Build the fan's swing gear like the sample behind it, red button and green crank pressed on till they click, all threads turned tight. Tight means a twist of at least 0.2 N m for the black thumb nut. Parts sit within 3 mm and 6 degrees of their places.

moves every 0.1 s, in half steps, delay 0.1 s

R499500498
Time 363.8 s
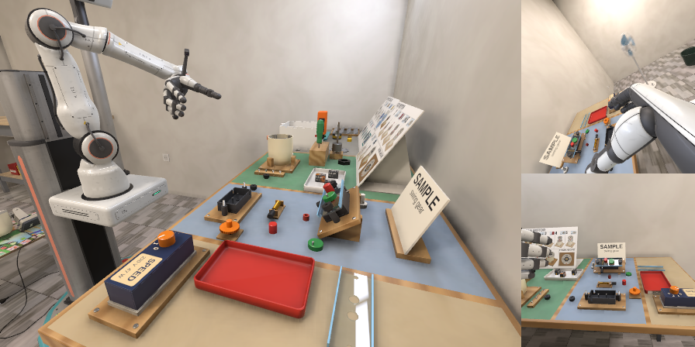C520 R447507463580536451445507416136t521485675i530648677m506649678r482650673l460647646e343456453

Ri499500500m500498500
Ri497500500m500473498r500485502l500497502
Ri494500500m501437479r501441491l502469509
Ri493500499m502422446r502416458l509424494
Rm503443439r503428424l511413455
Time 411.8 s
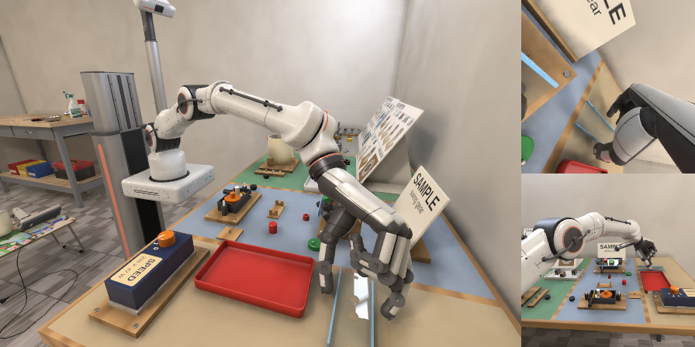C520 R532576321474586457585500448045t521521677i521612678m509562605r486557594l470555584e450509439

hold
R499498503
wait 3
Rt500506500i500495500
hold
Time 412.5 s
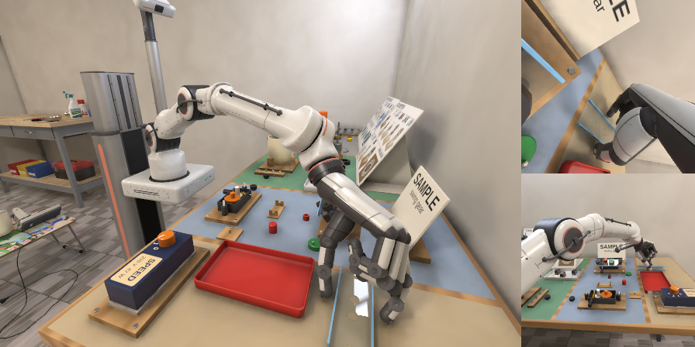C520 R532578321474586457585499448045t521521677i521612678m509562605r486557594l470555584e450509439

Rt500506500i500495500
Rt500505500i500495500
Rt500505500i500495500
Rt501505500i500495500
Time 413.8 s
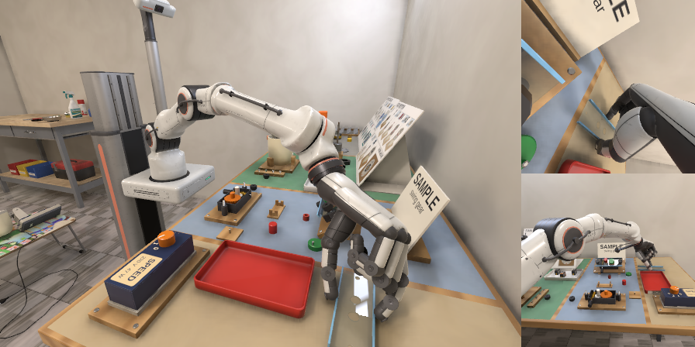C520 R532578321474586457585499448032t521529677i521604678m509562596r486558586l470557578e450509439

R499486503m500500496r500501496l500501497
R496468502m500500496r500501496l500501497
R491448509503500501500
R479436521504500503500m500501497r499502498l500501498
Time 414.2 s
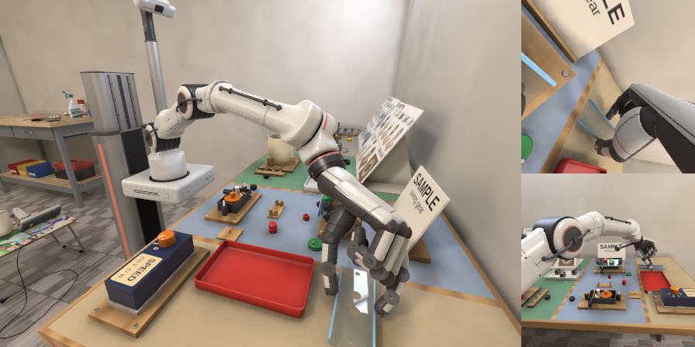C520 R532574321474586457585500448032t521529677i521604678m509562591r486559581l469559574e449508439

R462442541505502506500
R441466562509504509500
R432482574509504509500
R429482577506504508500
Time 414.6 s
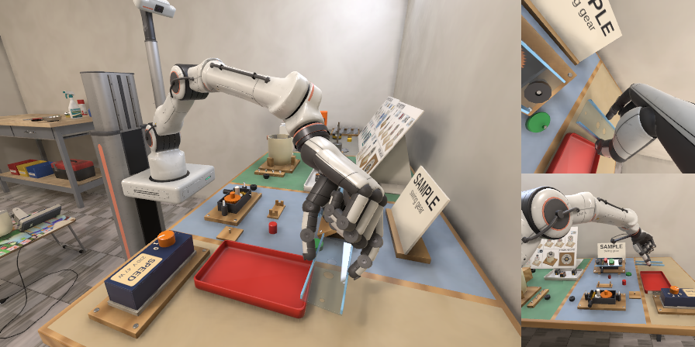C520 R524565329471587461585505447033t521529677i521604678m509563589r486560580l469560572e444494445

R428476580504506507500
R429474582503506505500
R431476583503504505500
R434480584
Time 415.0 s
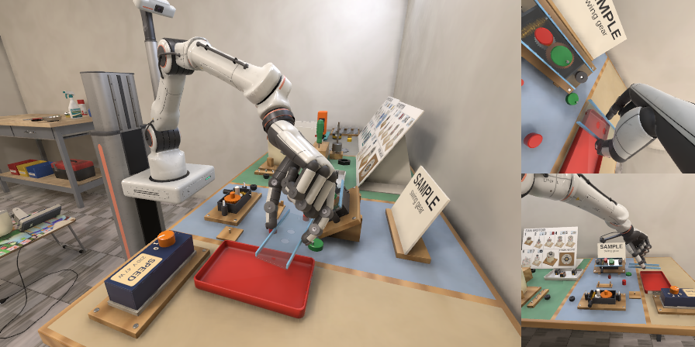C520 R507560348466586463583509445033t521529677i521604678m509563589r486560580l469560572e433475459

R436486587502504504500
R439490590
R443496593501500502500
R444498594
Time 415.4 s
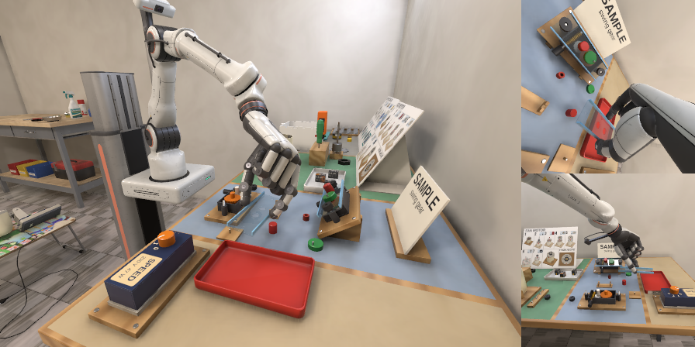C520 R494557367465586463582509444033t521529677i521604678m509563589r486560580l469560572e420463474

R447502597502498499500
R453502599501496497500
R455502600499494498500
R461500602498492496500
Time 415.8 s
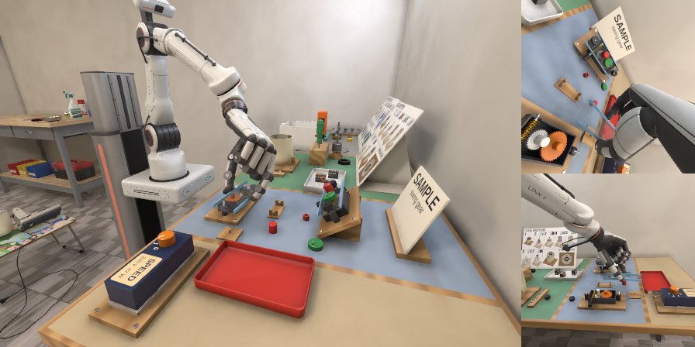C520 R483558388468586460584506446033t521529677i521604678m509563589r486560580l469560572e406457490

R468498598499490494500
R475500590498490492500
R485506565499492494500
R494516534
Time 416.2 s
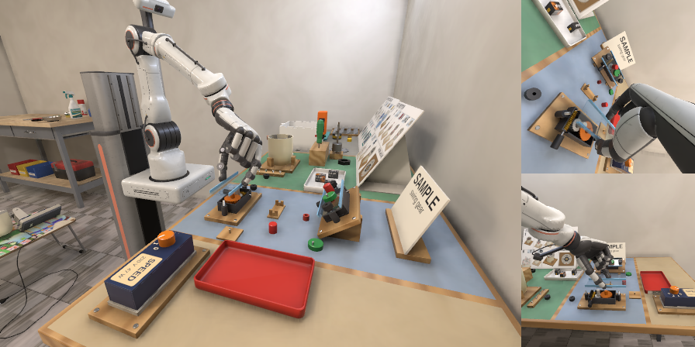C520 R477557408476586455588500453033t521529677i521604678m509563589r486560580l469560572e389456504

R501520511
R501516502
R501508502502500499500
hold
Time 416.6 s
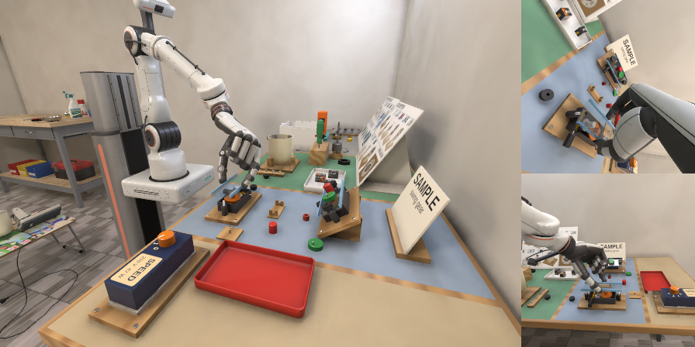C520 R477561410477586455589500454033t521529677i521604678m509563589r486560580l469560572e387456506

hold
hold
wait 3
R499506498
R500514500
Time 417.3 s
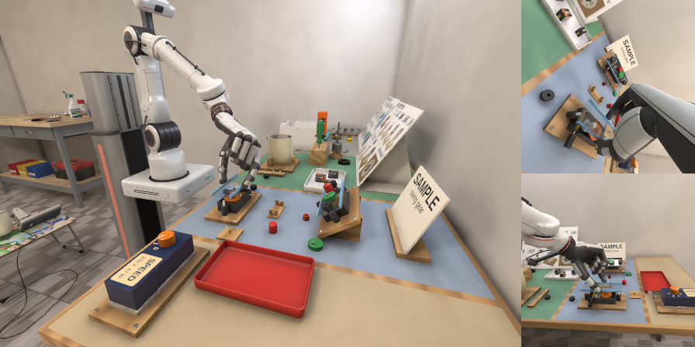C520 R477561411477587456589499454033t521529677i521604678m509563589r486560580l469560572e387456506

R498518501
R498516501
R500516500
R500514500500498500500
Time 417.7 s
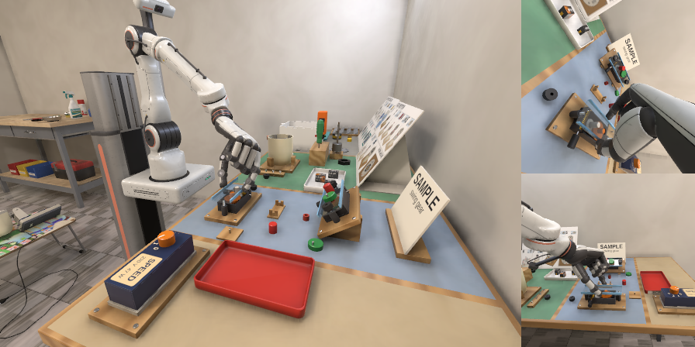C520 R477564411477587456589499454033t521529677i521604678m509563589r486560580l469560572e388456505

R500512500
R498508501
R498504501
R500502500
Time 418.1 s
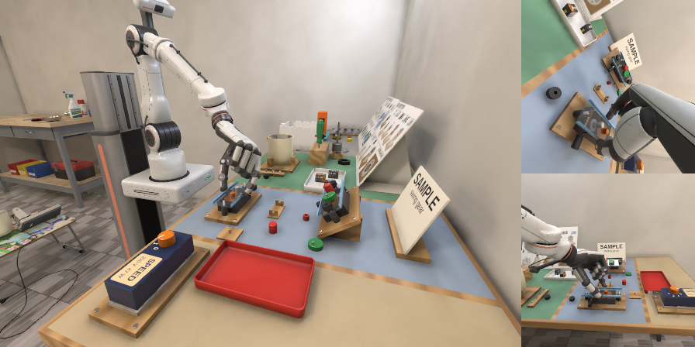C520 R477567411478587456589500454033t521529677i521604678m509563589r486560580l469560572e390456504

hold
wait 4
Rt500504499i500496499
Rt501500500i500499500
Rt500499500i500501500
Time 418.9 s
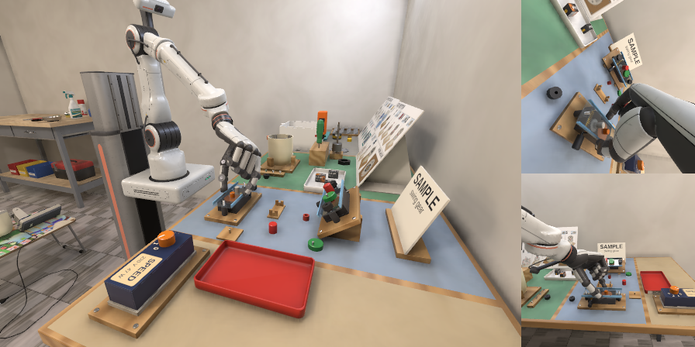C520 R477568411478587456589499454033t521529677i521604678m509563589r486560580l469560572e390456503

Rt500498500i500502500
Ri500502500
Rt500497500i500503500
Rt500494500i500506500m500499506r500499502l501497503
Ri500505500m500498510r500497509l500498504
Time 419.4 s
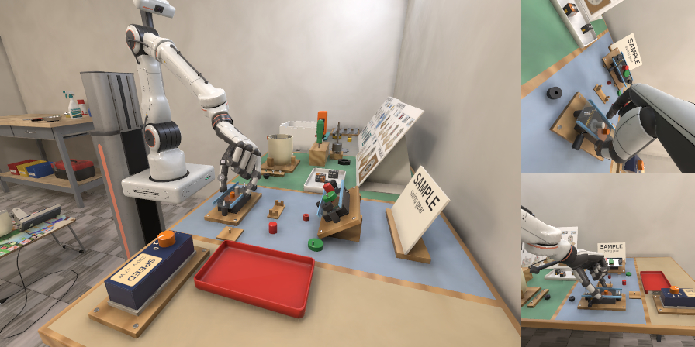C520 R477568411478587456589499454037t521527677i521607678m509563589r486560580l469560572e390456504

Ri500503500m500497511l501497508
Rt500499500m500500509r500499505l500499505
Rm500501506r500500503
Rm500501504r500500503l501500502
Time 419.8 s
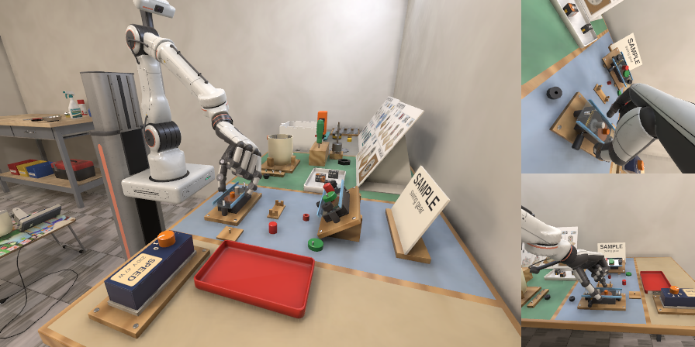C520 R477568411478587456589499454043t521521677i521611678m509560601r486557588l469556580e390456503

Rl501500502
Rr500500503l501500502
Rm500500501r500500503l500500503
R498492501t500499500i500501500
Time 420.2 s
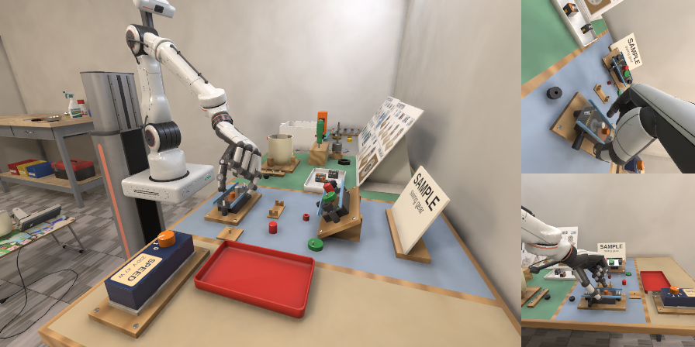C520 R477568411478587456589499454044t521521677i521611678m509561605r486557592l469556582e390456503

R498478501
R502466504l501499501
R504458509
R506460513
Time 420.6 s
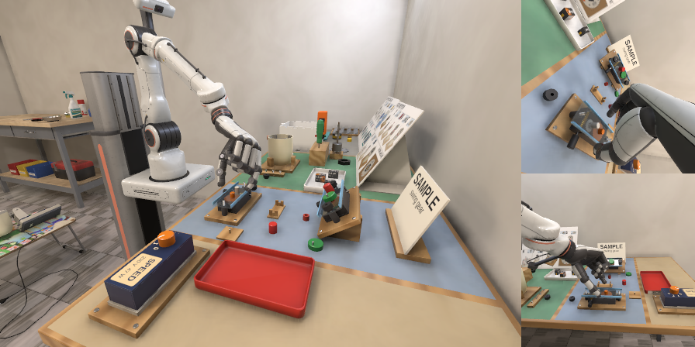C520 R478563411478587455589499454045t521521677i521612678m509561605r486557594l470556585e388456505

R505468511
R504484507
R502494504
hold
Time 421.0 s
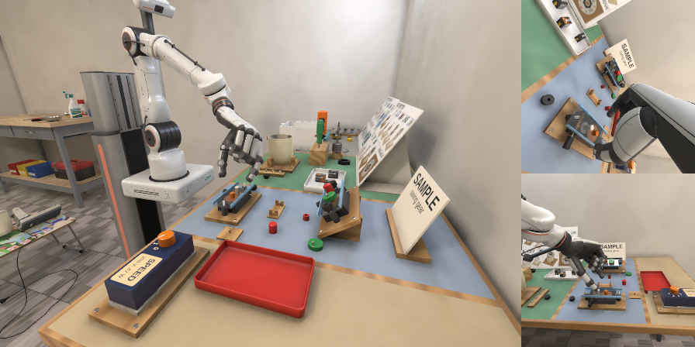C520 R479557413478587455589499454045t521521677i521612678m509561605r486557594l470555585e384457507

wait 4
R499498498
hold
R499500498
hold
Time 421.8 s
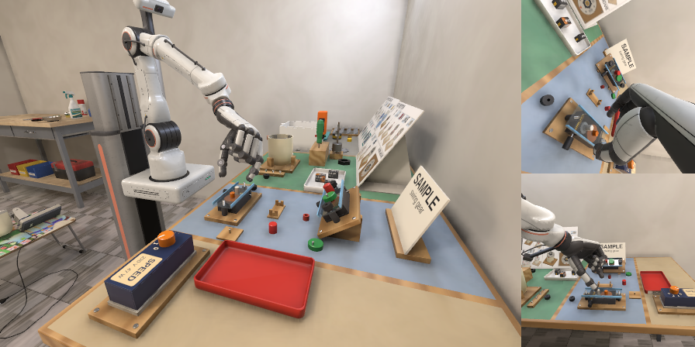C520 R479557413478587456589499454045t521521677i521612678m509561605r486557594l470555585e384457507

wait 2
Rt500496501i501506501m500500506
Rt500485502i504517502m499507531
Rt500473500i507529500m498538560
Rt500470497i508528498m499572563
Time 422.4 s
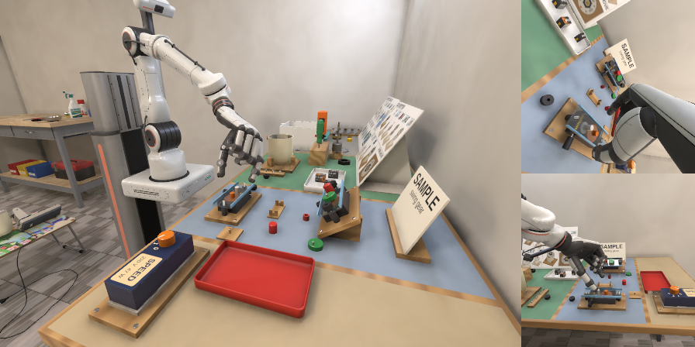C520 R479557413478587456589499454061t521511679i524624680m509563625r486557594l470555585e385457507

Rt500478496i509516498m501577539
Ri506508498m503549511
Ri503503499m502523500
hold
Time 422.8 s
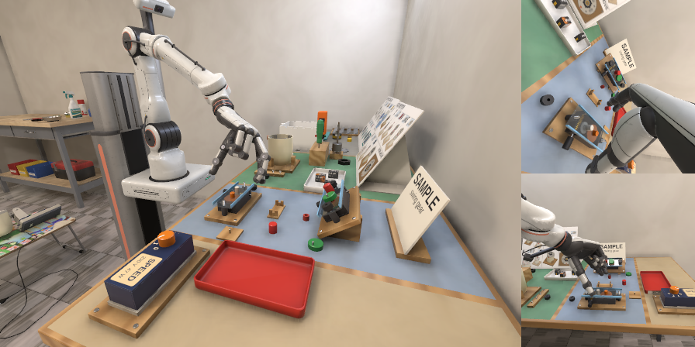C520 R479557413478587456589499454136t521485675i533647678m508643678r486557594l470555585e385457507

hold
hold
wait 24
R506502513505512497500t500508502i500495501m500498500
R511506526513524491500t500514502i500489501m500492500
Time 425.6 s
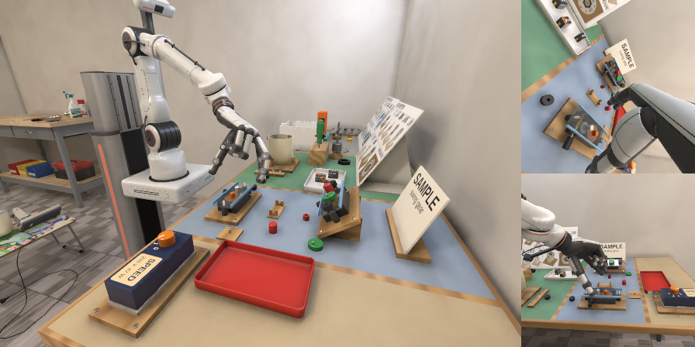C520 R479557413478587455589499454136t521484675i534648677m509649678r486557594l470555585e385457507

R516508537518530487500t500517502i500485501m500488500
R517512543520534486500t500513500i500488500m500488500
R518512547521538483500t500510500i500489500m500488500
R518512547520538481500t500510500i500489500m500488500
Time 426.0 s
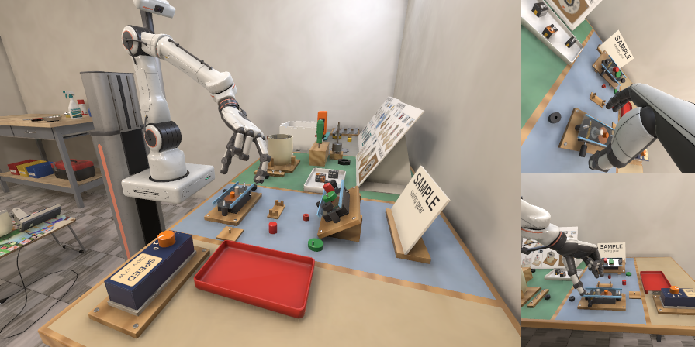C520 R482559421478593471577499436112t521501677i533633678m509637678r486557594l470555585e386456505

R516512546519538480500t500513500i500489500m500488500
R516514546517538480500t500511500i500489500m500488500
R514514547516536479500t500509500i500489500m500488500
R512512543514534478500t500509500i500488500m500488500
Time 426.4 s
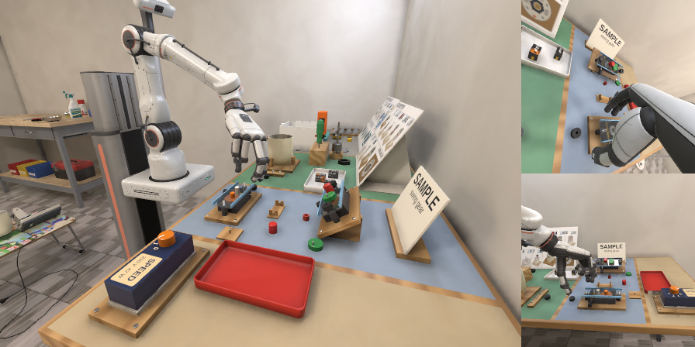C520 R486562433487599490555499416085t521515677i533619678m509623678r486557594l470555585e387456503

R509508531509526482500t500509500i500488500m500488500
R506506522506516490500t500509500i500488500m500488500
R503504512505508496500t500509500i500489500m500488500
R501502506503504496500t500510500i500494500m500490500
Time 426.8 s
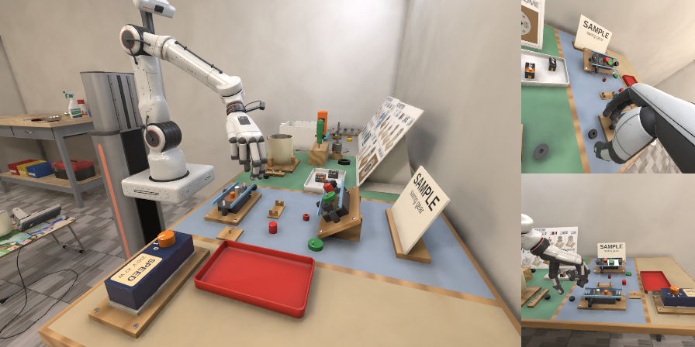C520 R489565440499600498537499407059t521525677i533604678m509607678r486557594l470555585e386456503

Rt500503500i500496500m500495500
R501498502500502500500t500504500m500497500
Rt500502499i500498499
R500500500500500500500t501511498i500495499m500495499r500500497l500501498
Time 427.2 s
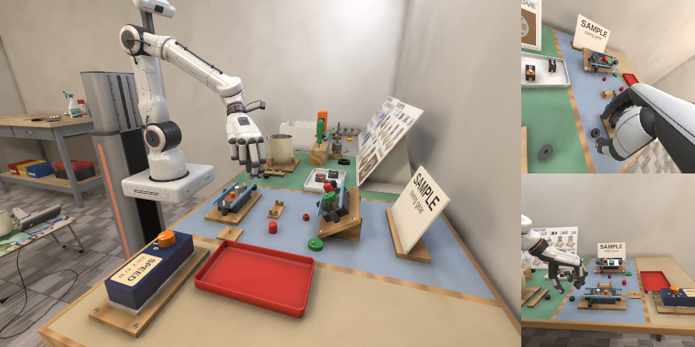C520 R490565441500600499535499406044t521533677i533597678m509598678r486557594l470555585e386456503

Rt500503500i500499500m500499500r500500499l500501500
Rt500500501i500502500m500501500r500500501
Rr500500502l500500501
Rt500498500i500502500r500500501
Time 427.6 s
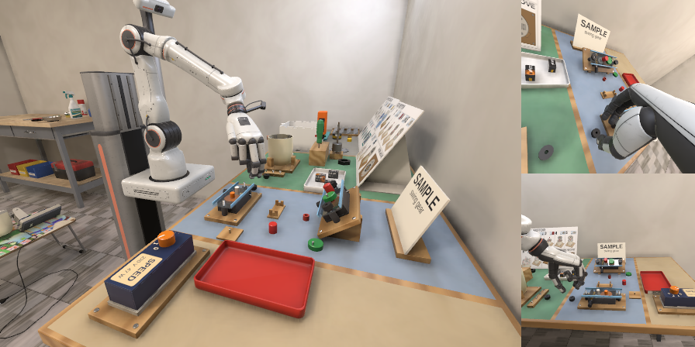C520 R490565441500600499535499406036t521538676i533595678m509596678r486557593l470556584e386456503

R499502498
R500516500
R500534500
R500542500
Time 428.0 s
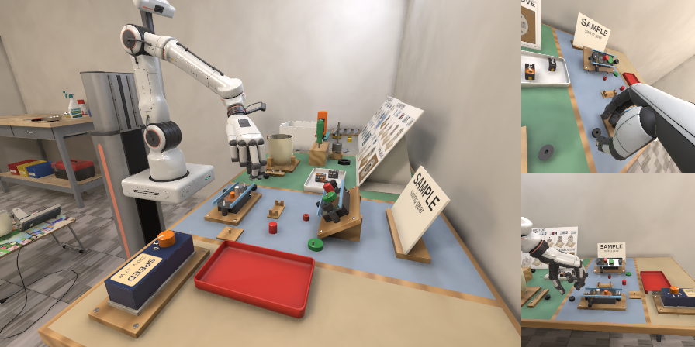C520 R490567441500600499535499406040t521536677i533597678m509597678r486557594l469556585e387456503

R498542501502498499500
R498536501
R498528501
R497518499
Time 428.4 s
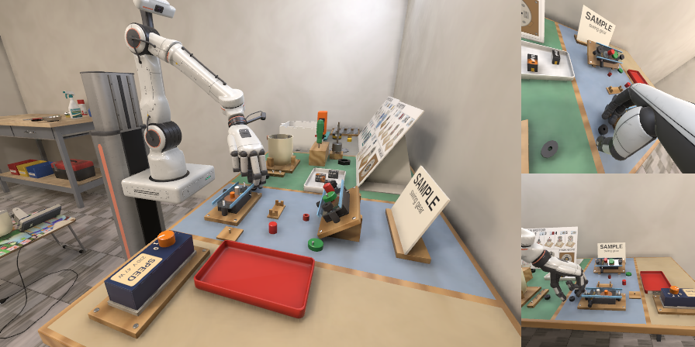C520 R490576442501600500536500407039t521536677i533597678m509595677r486557594l469556585e391456501

hold
Rm499502501
hold
R496500497t500503500i500498500m499499501
Rt500505500i500496500m500495500
Rm500495500
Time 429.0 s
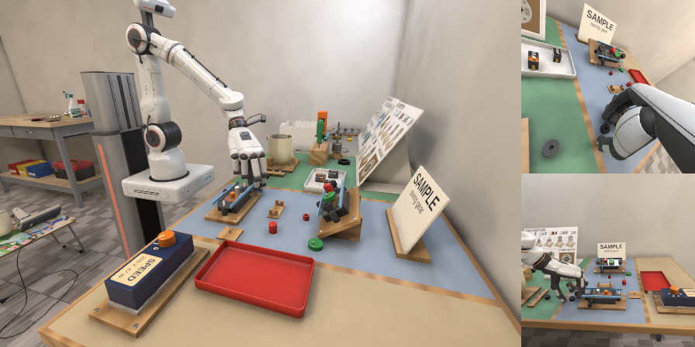C520 R490577442501600500536499407039t521536676i533597678m509597678r486557594l469556585e392456501

Rt500504500i500496500m500494500
R497500499500502500500t500504500i500496500m500495500
Ri500496500m500494500
Rt500504500i500496500m500494500
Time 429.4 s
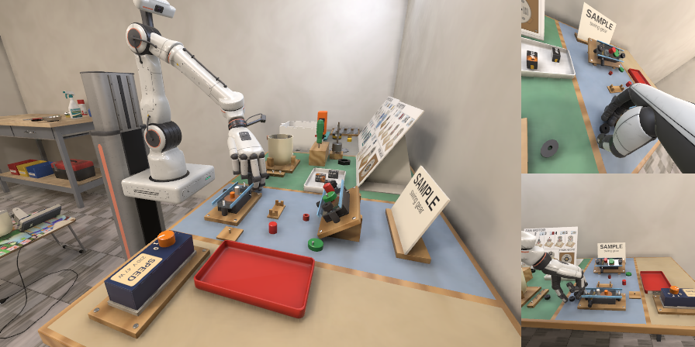C520 R490577442500600500536499407027t521542676i533592678m509590678r486557594l469556585e393456501

Rt500504500i500496500m499494500
Rt500504500i500496500m499494500
Rt500499500i500496500m500499499
Ri500496500m500500499
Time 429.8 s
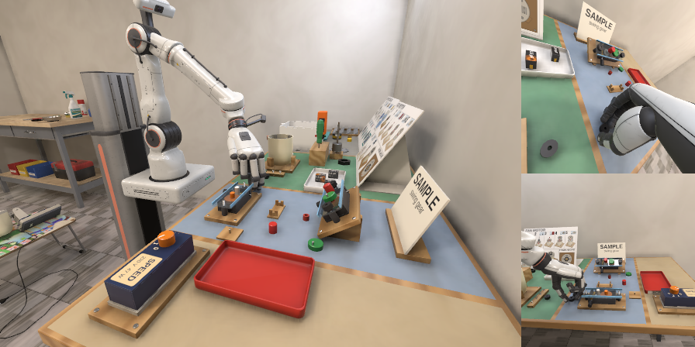C520 R490577442500600500535500406019t522545677i533587678m509584679r486557594l469556585e393456501

Ri500496500
Ri500496500
Ri500495500
Rt500503500i500499500m500499500
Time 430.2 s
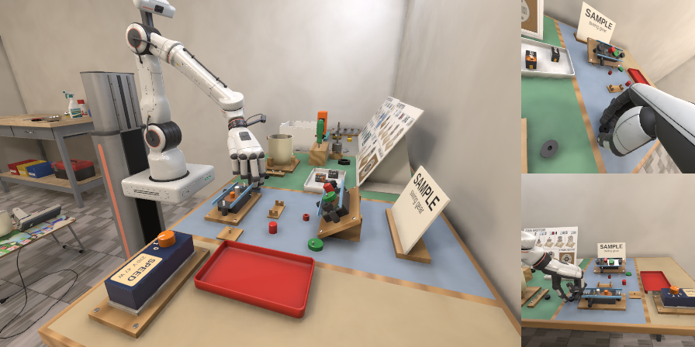C520 R490577442501600500535500406019t522543677i534582678m509584678r486557594l469556585e393456501

Rt500506499i500500499m500498499r500500497l501500498
Rr500500496l501500496
Rt500506499i500498499m500497499r500500496
Rr500500496l500500496
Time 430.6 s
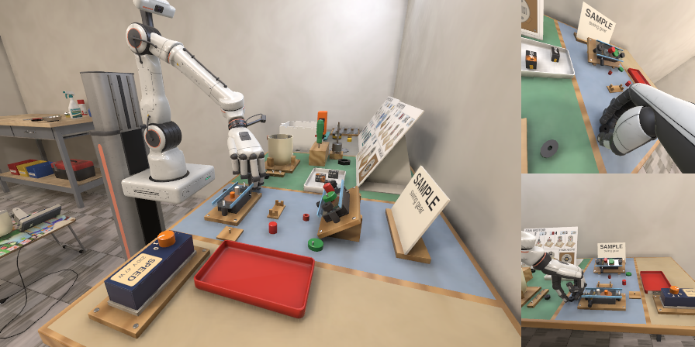C520 R490577442501600500535500406017t521545677i534582678m509584678r486557592l470556583e393456501

Ri499497500m500496499r500501496l500501497
Rt501506499r500501496l500501497
R500496500i499497499r500501497l500501497
R500482500t501506498r500501497
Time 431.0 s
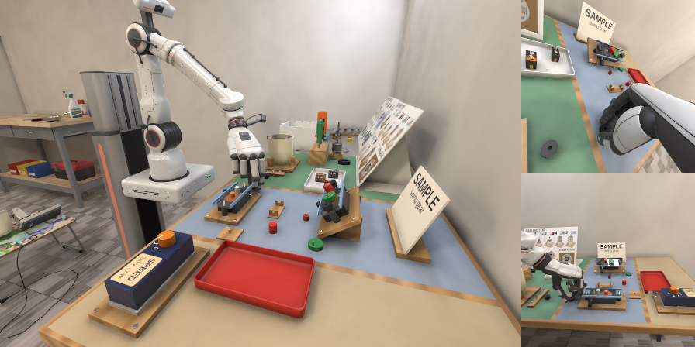C520 R490577442501600500535500406016t521545677i534582678m509584678r486558587l469557578e393456501

R500466500
R498454501
R497450499r499501499
R499460498l501501499
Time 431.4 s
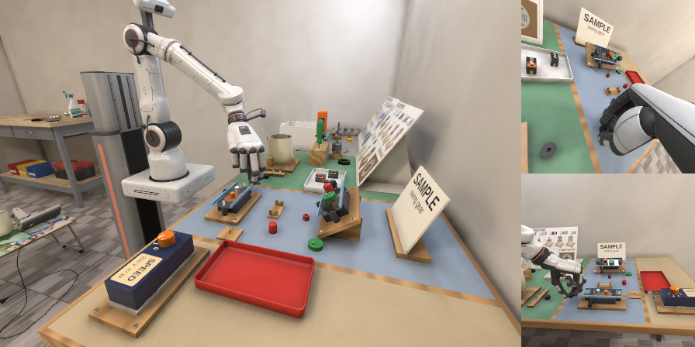C520 R490571442501600500535499406016t521545677i534582678m509584678r486558584l469557576e389456502

R500474500t501507498r500501498
R500488500t501508498i499497499m500496498r500501498l501501498
Rt501506499m500497499
hold
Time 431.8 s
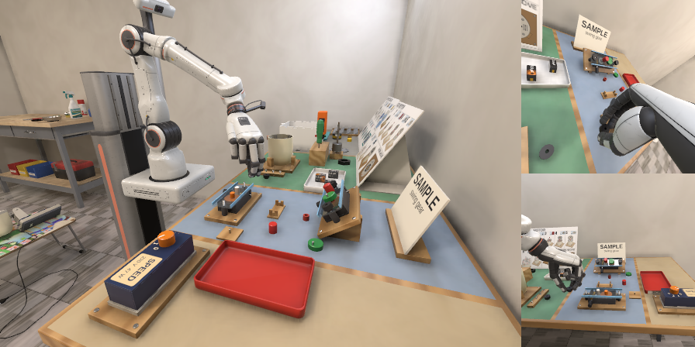C520 R490565442501600500535499406016t522545676i534582678m509584678r486559583l469558575e385456503

Ri500497499l500500501
Rr500500501
R500492500e500494500
R500482500e500482500
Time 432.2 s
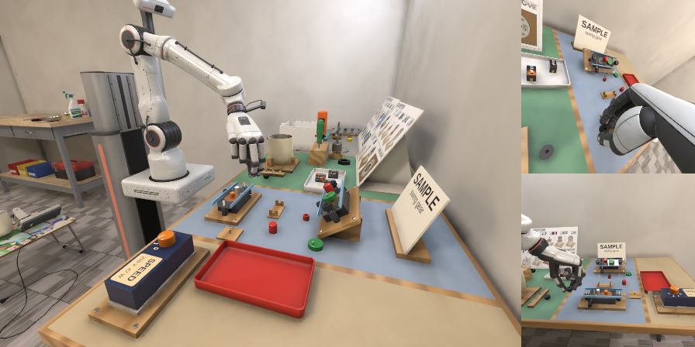C520 R490565442501600500535500406016t522545677i534581678m509584678r486560582l469559575e386456503

R500468500e500470500
R497458499e498462501
R497450499e496460502
R500452500e496460502
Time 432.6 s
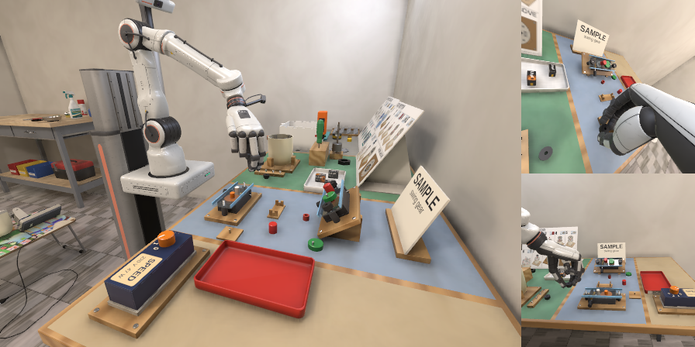C520 R490558442501600500535499406016t522545677i534581678m509584678r486560583l469559575e385451503

R500458500e500460500
R500460500e500460500
R497458499e500460500
R498458501e500458500
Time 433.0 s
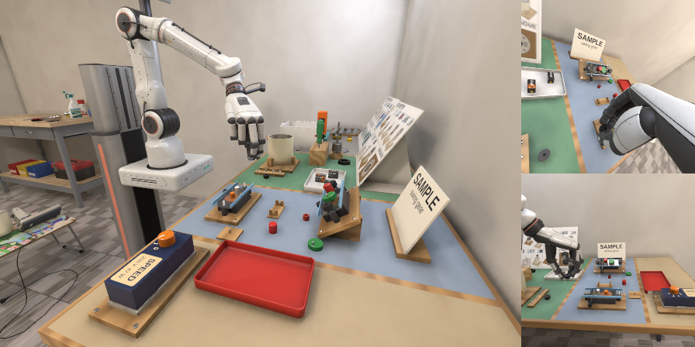C520 R490550442501600500535499406016t522545677i534581678m509584678r486560583l469559575e385442503

R500458500e500458500
R500462500e502460499
R499462498e502460499
R499460498e500458500
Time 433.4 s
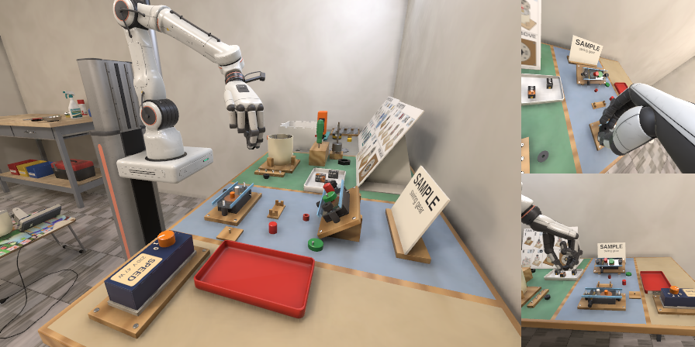C520 R490539442501600500535499406016t522545677i534581678m509584678r486560583l469559575e385433503

R500458500e500458500
R498458501e500458500
R498460501e500458500
R500458500e500458500
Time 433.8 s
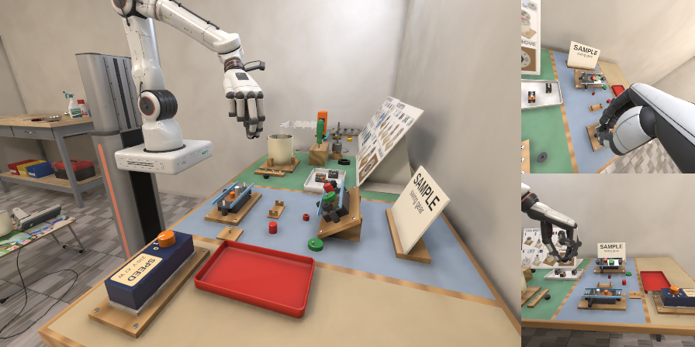C520 R490531442501600500535500406016t522545677i534581678m509584678r486560583l469559575e385424503

R500462500e502458499
R499472498e505460497
R499488498e505476497
hold
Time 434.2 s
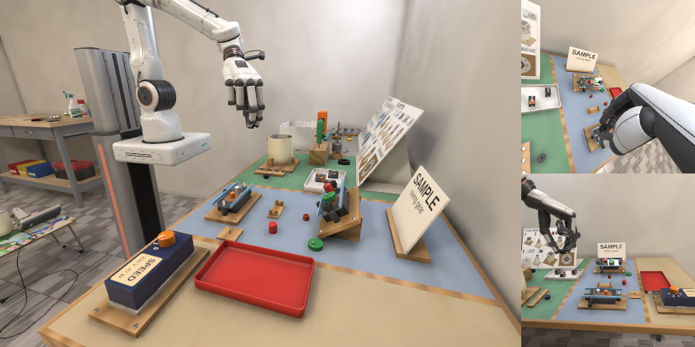C520 R490523442501600500535500406016t522545677i534581678m509584678r486560583l469559575e385415503

R498498501
hold
hold
R499500498
